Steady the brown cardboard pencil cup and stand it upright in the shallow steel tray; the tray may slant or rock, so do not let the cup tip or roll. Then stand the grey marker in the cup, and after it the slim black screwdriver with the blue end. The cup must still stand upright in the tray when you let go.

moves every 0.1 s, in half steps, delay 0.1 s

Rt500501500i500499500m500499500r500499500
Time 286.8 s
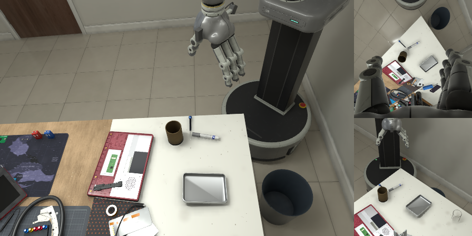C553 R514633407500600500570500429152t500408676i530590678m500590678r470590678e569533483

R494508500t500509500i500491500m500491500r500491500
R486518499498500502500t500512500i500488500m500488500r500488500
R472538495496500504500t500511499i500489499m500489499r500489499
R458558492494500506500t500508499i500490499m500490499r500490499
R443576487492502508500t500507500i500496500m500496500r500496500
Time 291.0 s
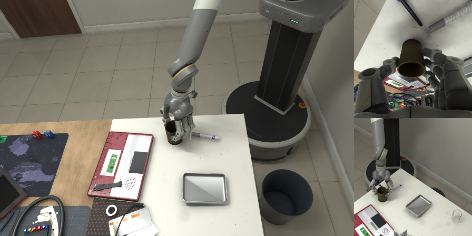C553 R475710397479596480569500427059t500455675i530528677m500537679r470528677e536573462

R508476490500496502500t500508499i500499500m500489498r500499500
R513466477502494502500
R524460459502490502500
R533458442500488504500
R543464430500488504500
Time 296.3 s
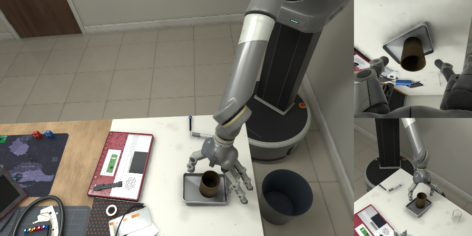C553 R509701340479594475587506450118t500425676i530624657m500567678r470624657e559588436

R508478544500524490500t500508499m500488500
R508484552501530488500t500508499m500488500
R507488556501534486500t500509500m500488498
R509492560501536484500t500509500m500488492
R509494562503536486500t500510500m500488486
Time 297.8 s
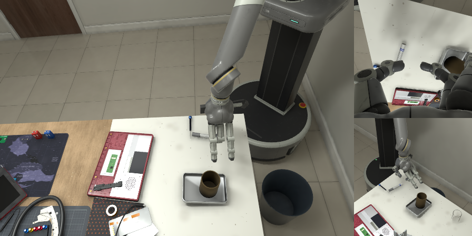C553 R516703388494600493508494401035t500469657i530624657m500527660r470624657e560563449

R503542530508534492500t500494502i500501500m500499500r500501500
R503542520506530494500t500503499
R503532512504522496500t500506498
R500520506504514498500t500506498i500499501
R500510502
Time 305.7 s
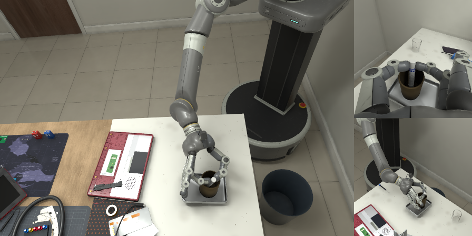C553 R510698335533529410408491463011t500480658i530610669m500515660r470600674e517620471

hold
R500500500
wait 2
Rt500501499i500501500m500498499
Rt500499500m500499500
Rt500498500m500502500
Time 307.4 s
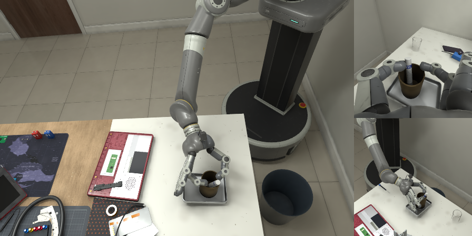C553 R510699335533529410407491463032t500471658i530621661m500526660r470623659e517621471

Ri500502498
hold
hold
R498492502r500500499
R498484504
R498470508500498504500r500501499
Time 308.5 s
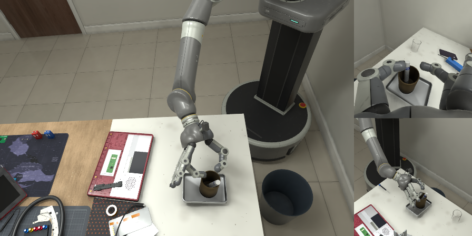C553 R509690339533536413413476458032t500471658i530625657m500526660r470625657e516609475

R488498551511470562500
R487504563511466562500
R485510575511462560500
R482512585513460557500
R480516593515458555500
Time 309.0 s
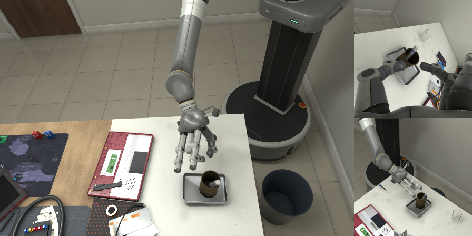C553 R505691354528560425454440434032t500471658i530625657m500527660r470625657e518590479

R480518597514454553500
R479524601516452549500
R479526603518450547500
R481526603518446543500e518458505
R481528601520444541500
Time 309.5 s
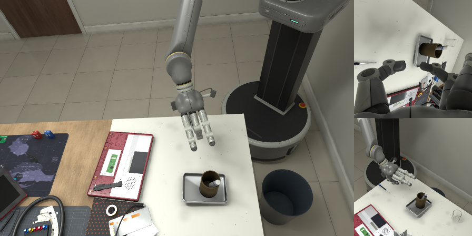C553 R500696379521579443513440421032t500471658i530625657m500527660r470625657e521576486

R480530597520444539500
R480530593522442535500
R482530585523440531500
R483532575523440529500
R489532563525438525500
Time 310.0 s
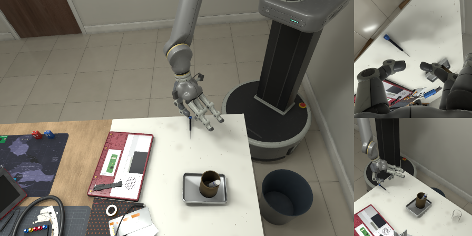C553 R493705408512594469576471442032t500471658i530625657m500527660r470625657e524569487

R492530552527438523500
R494528536525442519500
R495524524523450515500
R497518514519464511500
R500510506512478505500
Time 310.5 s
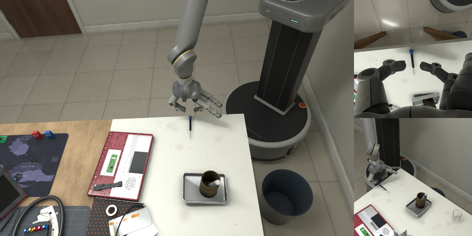C553 R490712422502600494599497489032t500471658i530625657m500527660r470625657e528569479

R500504502506490502500
hold
hold
hold
R502500500
hold
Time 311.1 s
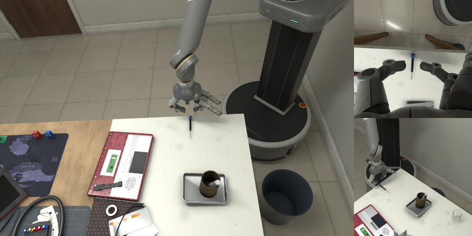C553 R490714423500600500600500500032t500471658i530625657m500527660r470625657e529570475

hold
R500510500
R500524500t500502499i500498502m500497499r500498502
R502538500t500502500i500501500m500498500r500500501
R502544502i500499501m500497499r500499501
R500540502t500503499i500495504m500496498r500495504
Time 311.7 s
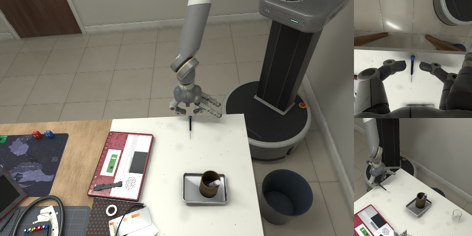C553 R491719423501600500600499500029t500472657i530624657m500525660r470624657e528573474

R500530500t500501500i500500499m500500501r500501499
R500520500i500505496m500501501r500505496
R500512500i500506494r500505496
Rt500499500i500503497r500503497
R500500500i500505496
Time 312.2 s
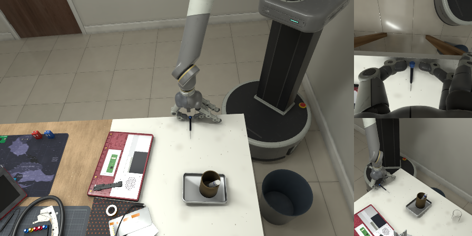C553 R491726423500600500600500500026t500474658i530621660m500524660r470624658e526579472

Ri500505496
hold
R500500500t500504500m500496500
R500502500t500505500m500495500
Rm500495500
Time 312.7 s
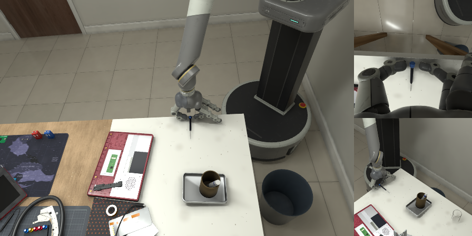C553 R491726423500600500600500500026t500474658i530624657m500523660r470625657e526579472

Rt500504500m500495500
Rm500495500
Rt500503500m500495500
Rt500503500m500495500
Rt500504500m500495500
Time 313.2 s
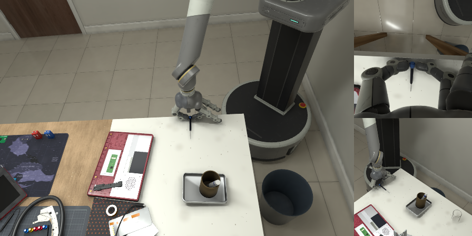C553 R491727423500600500600500500013t500479658i530625657m500515660r470625657e526579472

Rt500499500m500499500
Rt500501499i500498501m500497498r500497502
Rt500502498i500494505m500496497r500493506
Ri500493506r500493506
Rt500503498i500492506m500495498r500492506
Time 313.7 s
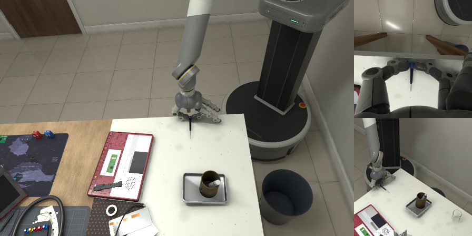C553 R491727423500600500600500500009t500480658i530622659m500513660r470622659e526579472

Rt500503499i500492506r500492506
Ri500492506r500492506
Ri500492505r500492505
R498498500i500492505r500492505
R498494500i500493504r500492505
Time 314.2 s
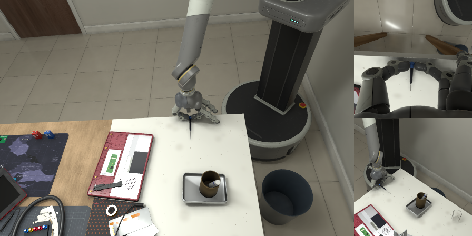C553 R491726423501600499600499500008t500481658i530611667m500513660r470615665e525579472

R500486500500504502500i500493504r500492505
R502476498496512500500r500492505
R502466492490526494500r500493504
R501458486483538489500r500494503
R503450474477550485500
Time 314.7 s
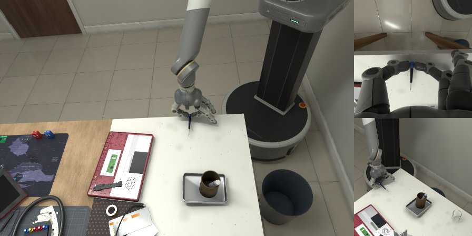C553 R491721422502600496599497489008t500481658i530601674m500513660r470604672e526575475

R508446462475558479500
R510442446475560475500
R511440433475560471500
R512440421474560467500e493498526
R516440413476558465500e493504514
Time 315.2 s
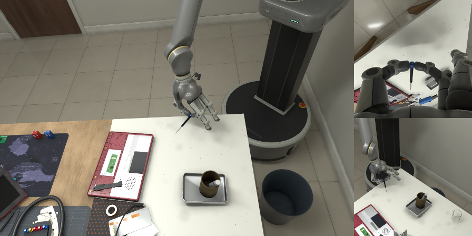C553 R493706409512595470577472443008t500481658i530600674m500513660r470600673e523570487

R518440405478556461500e490510508
R517442399480554457500
R519444395480552455500
R521446393480550453500
R521448393482546449500
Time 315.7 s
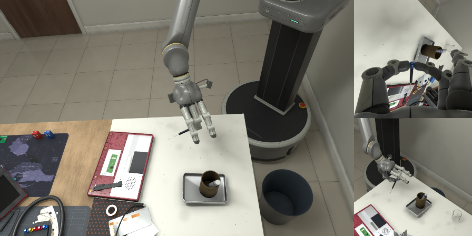C553 R498690382522580444522440423008t500481658i530600674m500513660r470600673e522572487

R519452395483544445500
R517456399483542443500
R518462405485540443500
R518466413485536439500
R516472421485532437500
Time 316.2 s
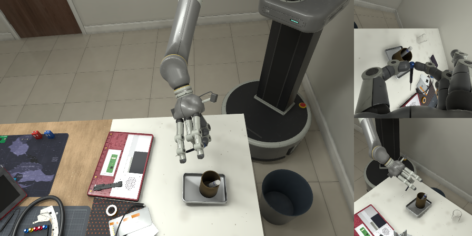C553 R504676354530557424457437436008t500481658i530600674m500513660r470600673e519583481

R511478433487528437500
R510484446487526437500
R508492460489522438500
R505496474489516444500
R503498484492512458500
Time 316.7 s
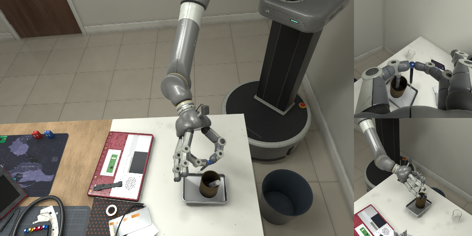C553 R507670336535530411414473457008t500481658i530600674m500513660r470600673e516600477

R500502492495508474500
R502500498497502486500
R502500500498500496500
hold
hold
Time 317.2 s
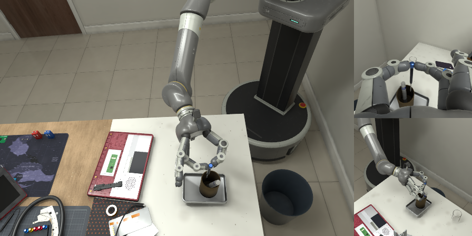C553 R508669334535518408407492463008t500481658i530600674m500513660r470600673e515607477

hold
R500510500
R498522502
R496538502498500500500
R494550504
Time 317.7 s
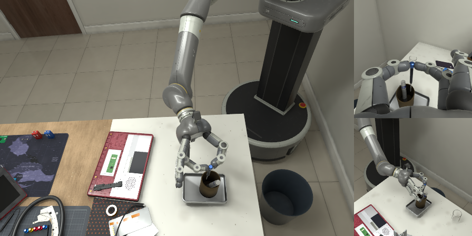C553 R507673334535518408407492463008t500481658i530600674m500513660r470600673e515609476

R494560504
R492562504
R492560506
R492554506
R494540504
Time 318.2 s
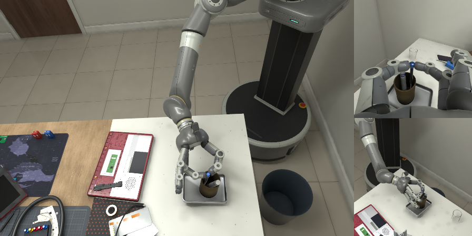C553 R505689336535517408408491463008t500481658i530600674m500513660r470600673e516622474

R496530502
R498518502
R498510502
R498502500
hold
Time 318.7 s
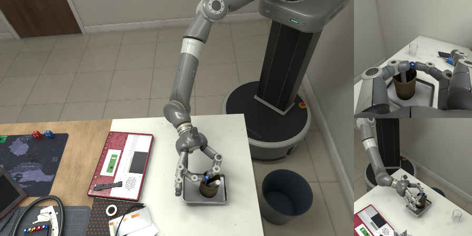C553 R505695336535517408407491463008t500481658i530600674m500513660r470600673e517628473

hold
hold
Rt500502499m500498499
Rt500500499m500499500
Rt500498500m500501500
Rt500497500m500503500
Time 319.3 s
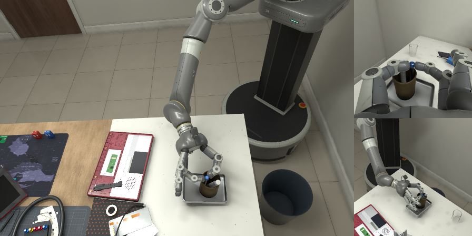C553 R505695336535517408407491463009t500480658i530600674m500513660r470600673e517628473

Rt500496500m500504500
Rt500492500i500507496m500510500r500507496
Ri500515491m500511500r500515491
Ri500516490r500518489
Ri500515489r500515490
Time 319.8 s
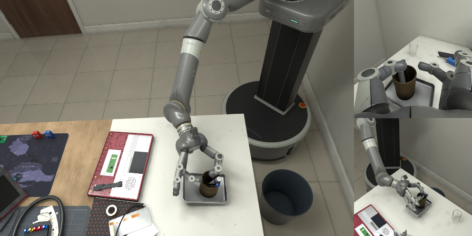C553 R505695336535517408407491463028t500473658i530611668m500524660r470610668e517628473

Ri500510492r500510493
Ri500507494r500506495
hold
R500496502i500502498r500502498
R500490502
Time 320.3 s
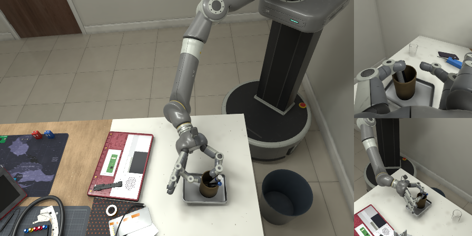C553 R505695336535517408407491463032t500471658i530623658m500526660r470623659e517628473

R498478506
R496464510r500503497
R497450520
R497438530
R498432544
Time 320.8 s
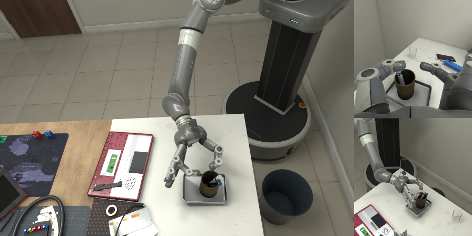C553 R504686339535517408407491464032t500471658i530624657m500526660r470622659e515621477

R501430556
R503436562
R503446562e492436554
R502460552
R502474536
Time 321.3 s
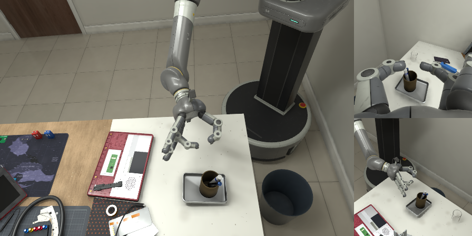C553 R504669355534517408407491464032t500471658i530624657m500526660r470622659e510602493

R501486518
R500496506
hold
hold
hold
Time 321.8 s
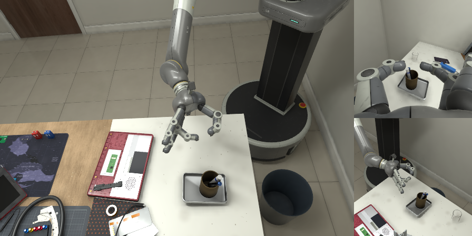C553 R504666359535517408407491463032t500471658i530624657m500526660r470622659e510597498

hold
hold
hold
hold
hold
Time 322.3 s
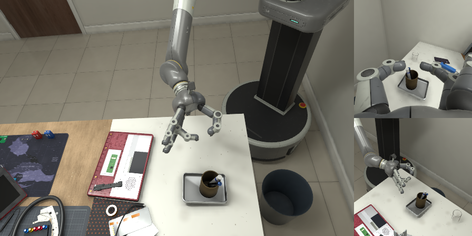C553 R504666359535517408407491463032t500471658i530624657m500526660r470622659e510598498

hold
hold
hold
hold
hold
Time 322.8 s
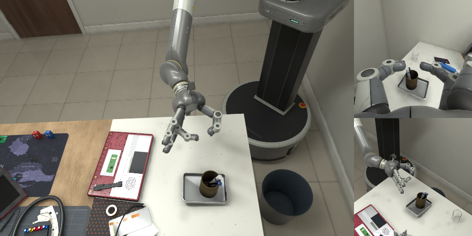C553 R504666359535517408407491463032t500471658i530624657m500526660r470622659e510598498

done
